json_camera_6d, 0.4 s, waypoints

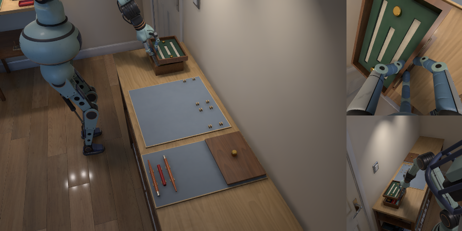R -99 -347 1636, 41 60 69, -87 48 10, 25, tips 0 -5 147, 21 18 147, -21 18 147. Base. Camera 952, -3 -74 -67
{"arm": {"position": [-0.099, -0.347, 1.636], "rotation": [0.277, 0.642, -0.715, -0.870, 0.483, 0.096], "gripper": 0.025, "thumb": [0.000, -0.005, 0.147], "index": [0.021, 0.018, 0.147], "middle": [-0.021, 0.018, 0.147]}, "base": [0.000, 0.000, 0.000]}

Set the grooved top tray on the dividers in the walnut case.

{"arm": {"position": [-0.098, -0.347, 1.645], "rotation": [0.278, 0.642, -0.715, -0.868, 0.487, 0.100], "gripper": 0.021, "thumb": [0.000, 0.008, 0.139], "index": [0.021, 0.012, 0.147], "middle": [-0.022, 0.012, 0.146]}, "base": [0.000, 0.000, 0.000]}
